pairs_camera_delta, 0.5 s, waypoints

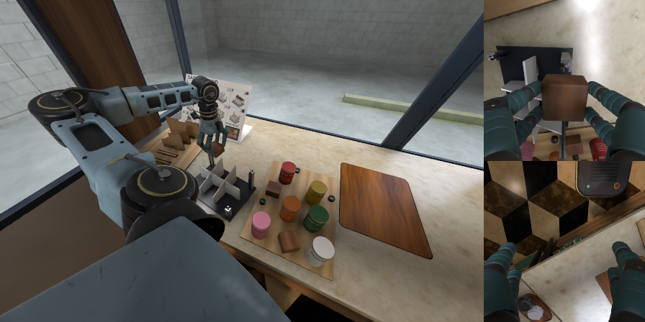R 427 296 36, 0 71 71, -57 -58 58, 112, tips 19 -66 131, 19 66 131, -19 66 131, -19 -66 131. L -108 -58 642, 1 71 71, 57 -59 58, 49, tips 19 33 131, 19 -32 131, -19 -33 131, -19 32 131. Base. Head 55 45. Camera 569, 0 -71 -71

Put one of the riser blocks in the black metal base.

R: position x=+0 y=+0 z=+0 rotation rx=-0.1 ry=+0.0 rz=+0.0 | L: position x=+1 y=+34 z=+34 rotation rx=-0.1 ry=-0.9 rz=+0.0 grip=-15 thumb thumb_x=+0 thumb_y=-10 thumb_z=-2 index index_x=+0 index_y=+16 index_z=-4 middle middle_x=+0 middle_y=+17 middle_z=-3 ring ring_x=+0 ring_y=-16 ring_z=-4
